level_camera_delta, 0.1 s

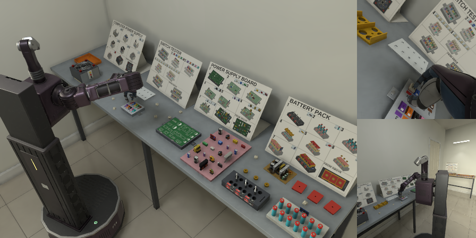R -371 1162 1623, -9 99 -7, 73 11 67, 11, tips 12 22 104, 13 54 104, 5 36 62, -8 34 55, -17 33 50. Base. Camera 1210, -4 64 77, 100 6 0

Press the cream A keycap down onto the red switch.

R498506497498500502505t500498500i499509502m500500500r500500499l500500500 B500500500
